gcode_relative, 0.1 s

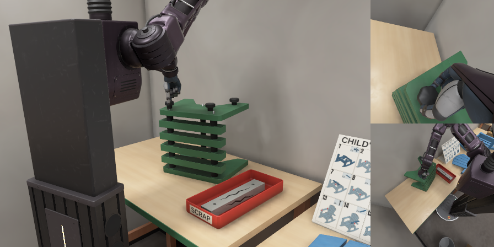R 427 38 1045, -24 -11 -97, 88 39 -26, 19, tips 12 17 104, 12 61 105, 5 38 53, -8 35 48, -18 35 43. Base. Camera -625 -671 1290, 83 50 -26, 51 -86 -4

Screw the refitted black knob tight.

G91 G1 X0.6 Y0.0 Z-0.9 A0.1 B-0.2 C-12.1 S3.9
